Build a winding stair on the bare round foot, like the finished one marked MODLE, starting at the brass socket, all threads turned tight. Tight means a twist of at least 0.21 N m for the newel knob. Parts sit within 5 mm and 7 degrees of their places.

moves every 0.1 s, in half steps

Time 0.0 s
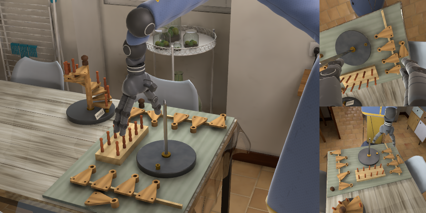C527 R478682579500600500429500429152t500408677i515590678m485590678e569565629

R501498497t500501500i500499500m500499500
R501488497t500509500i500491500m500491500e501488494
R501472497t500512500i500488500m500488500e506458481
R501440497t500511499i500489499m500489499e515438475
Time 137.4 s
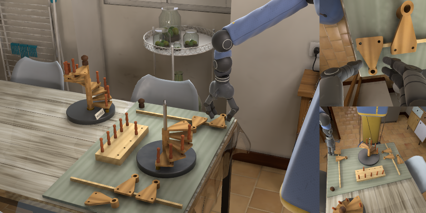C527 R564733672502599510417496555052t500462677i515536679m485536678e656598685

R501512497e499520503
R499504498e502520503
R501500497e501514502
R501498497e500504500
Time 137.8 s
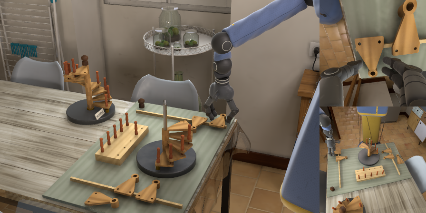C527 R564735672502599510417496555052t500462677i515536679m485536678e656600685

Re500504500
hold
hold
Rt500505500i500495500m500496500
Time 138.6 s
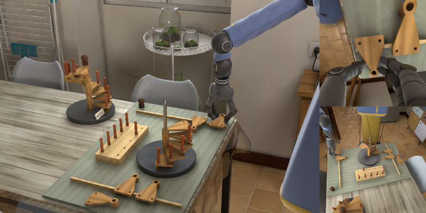C527 R564735672502599510417496555029t500474678i515525679m485524678e656600685

Rt500502499i500497499m500500499
Rt500504498i500493498m500501499
Rt500507497i500490497m500501499
R501494497m500498499
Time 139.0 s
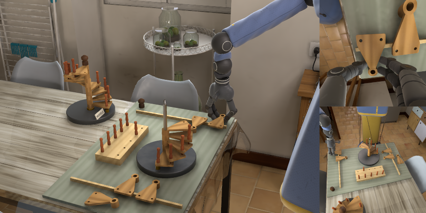C527 R564735672502599510417496555026t500475677i515524678m485524678e656600685

R501482497t500508498i500492498m500495499
R498466494500498500500
R491440484500492500500
R483418468502482499500i500491497m500497499e495462493
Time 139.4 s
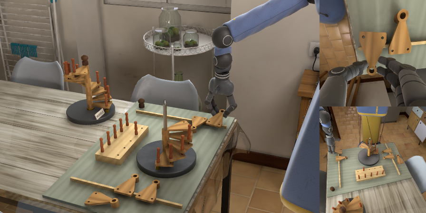C527 R563728670501599510415495553023t500477676i515523678m485521677e657597685

R473412453502464499500t500507498i500492498m500496499e487454492
R465416442499446498500t500506498m500495499e479454490
R463428438499434498500i500497500m500494499e480460492
R466440443499430498500m500493498e480466492
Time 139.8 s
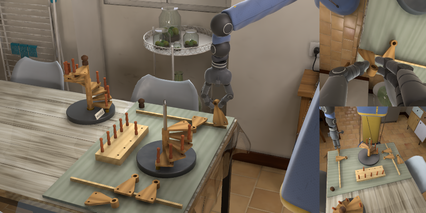C527 R555710658497599510401495514016t500480676i515514676m485522678e653587683

R467446445499428498500m500492498e483470492
R466448443500428500500t500505499i500499500e479470490
R466450443500430500500
R465450442499430498500i500499500
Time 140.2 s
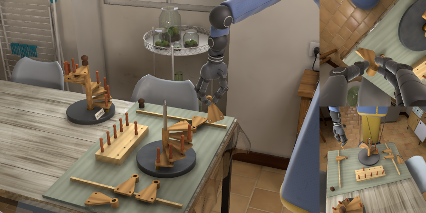C527 R549701649493599508405496469015t500480676i515513676m485522678e648580681

R466452441499430498500t500506498i500499500m500492498e477474491
R464454440500428500500e473474489
R464454440498428501500e471472486
R465456442497430499500e471472486
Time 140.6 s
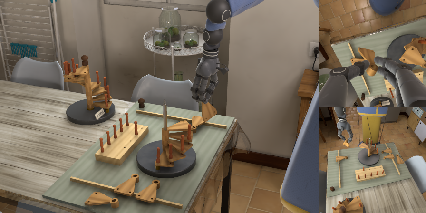C527 R541692637490599504433496426014t500480676i515513676m485522678e642573678

R464456440499430498500i500499500m500491497e467472487
R463458438499428498500e460474484
R461458437500428500500e459474482
R463460438500430500500e458472481
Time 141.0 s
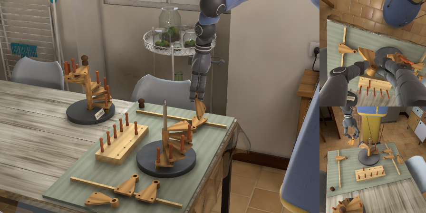C527 R532683623491600498485496401014t500480676i515512676m485522678e633566674

R461460437500430500500e454472478
R460462438499430498500e450472476
R460462435499428498500e447472473
R459462433498428501500e447470469
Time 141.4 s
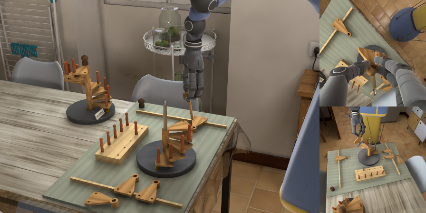C527 R524675610494600493536496407014t500480676i515512676m485522678e621559668

R456460429498430501500e441468463
R453460425500436500500e436466459
R455464424500450500500e434472458
R459468433500468500500e445478462
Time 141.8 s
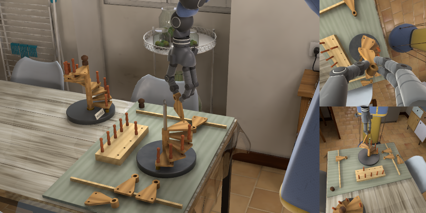C527 R514668595497600491571496430014t500480676i515512676m485522678e607551659

R469476448500482500500t500504499i500501500e459486472
R481484465t500502500i500503501m500493498e474494484
R490490478498498501500t500501500
R494494487m500494498
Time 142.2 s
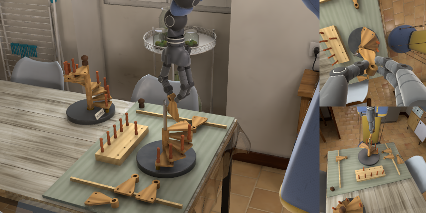C527 R510665589497600491575496434016t500479677i515514677m485521678e600548655

R497496492t500503499
hold
hold
hold
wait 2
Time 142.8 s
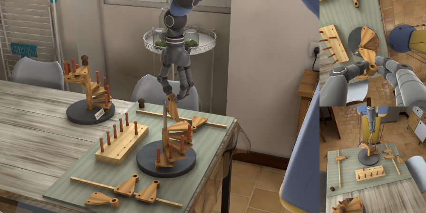C527 R510665589497600490575496434016t500479677i515514677m485521678e600549654

hold
R501498497
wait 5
R502498511500502500500
R504500527500506500500
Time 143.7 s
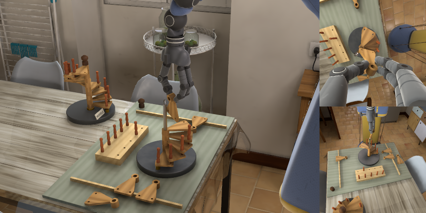C527 R510665590497600490575496434016t500479677i515514677m485521678e601549655

R502510549500522500500
R499520566502542499500
R495524571502558499500e526530531
R491522562500568500500t500504499e523528526
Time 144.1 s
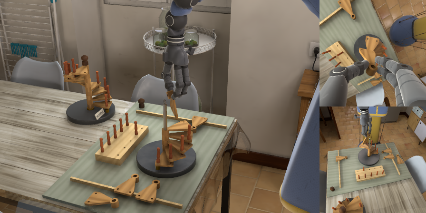C527 R509669605495600492549495413016t500479677i515514677m485521678e606554660

R490520553501572502500t500505498i500499500m500494498
R489520551503572501500t500506498m500493498
R486522551503572501500i500498500
R482524549501572502500t500507498i500498499m500492498e501532516
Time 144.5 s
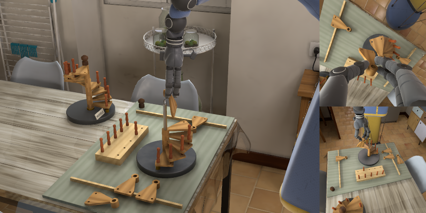C527 R507674616492600496498495400015t500479677i515513677m485521678e608560665

R481524547501572502500i500498499m500491497e499528513
R480524545500572500500t500507498i500498499e492528510
R479526544500572500500m500490497e487532509
R477526545503574501500e483532507
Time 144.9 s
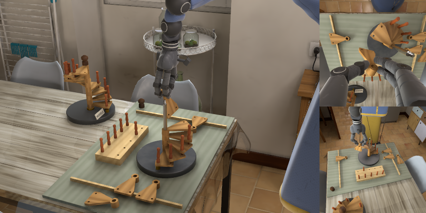C527 R502680626491600500448495415014t500480677i515511676m485521678e607565667

R476530543503572501500e479532505
R474530540501572502500e475534503
R472532536501572502500e470530499
R472534534503572501500e464508486
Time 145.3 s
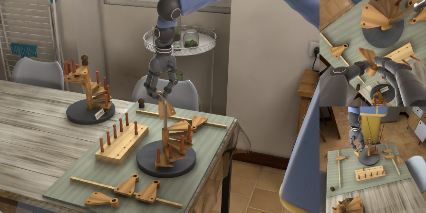C527 R498686635492600504415495447014t500480677i515511676m485521678e602571667

R471538532503572501500e460508484
R472538529501572502500e459526489
R473548528501572502500e462546497
R475556527501568502500e459554497
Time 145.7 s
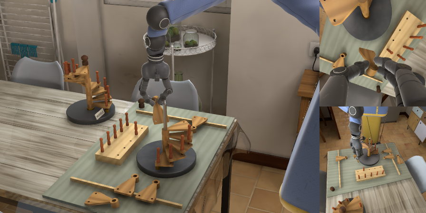C527 R492696642496600508400496498014t500480677i515511676m485521678e594575665

R480562516501550502500e462554497
R485562510501534502500
R492550503501518502500
R499538498
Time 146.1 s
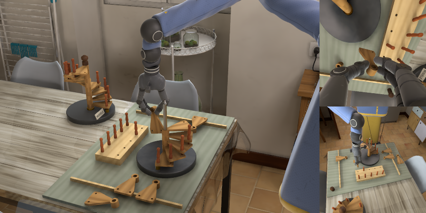C527 R488710645498600509404496526014t500480677i515511676m485521678e588585665

R501520497
R501512497t500504499i500502501m500492498
R501506497t500502499i500503501m500493498
R501506497
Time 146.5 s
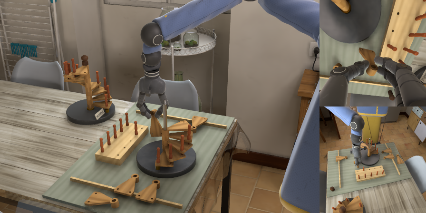C527 R488713645498600509403495526015t500480677i515513677m485521678e587588665

R504504502495500503500
R507502510488500508500m500494498
R515500521479498515500t500504499
R522504529468498520500
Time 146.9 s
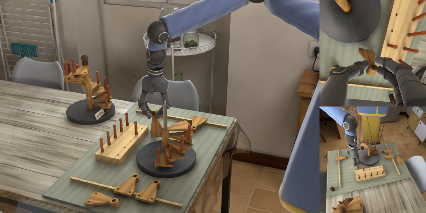C527 R489714647492600502404492526016t500479677i515514677m485521678e595591670

R527510535461498524500
R524514535460498527500t500505499i500499500m500494498
R523520533459498528500t500506498m500493498
R522520531459498528500i500498500
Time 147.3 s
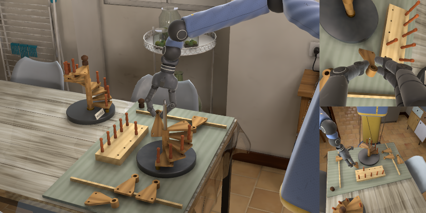C527 R494717655473592472406481528015t500479677i515513677m485521678e620604681

R522524531460498527500t500507497i500498499m500492497
R520528530460500527500t500507497i500498499m500491497
R518532526458500527500
R517534525459498528500
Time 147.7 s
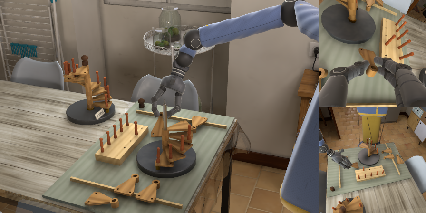C527 R498723660458574448410473534014t500480676i515512676m485521678e638621685

R516536523460498527500e543580499
R515536519464500525500e532580497
R512532514467500523500e523578494
R510530510472500519500
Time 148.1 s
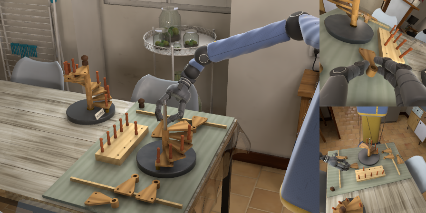C527 R500730664448552432415467541014t500480676i515511676m485521678e645636685

R506522508477500516500
R505520504480500514500
R503516501485500513500t500505498i500501500
R503510501490500510500t500504499m500492497
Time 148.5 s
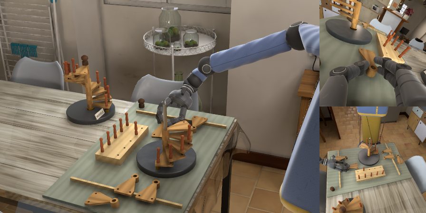C527 R501734665444538426418465544014t500480676i515512676m485521678e646646683

R502506499493500505500t500502499i500503501m500494498
hold
Rt500503499
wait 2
Rt500502499m500497499
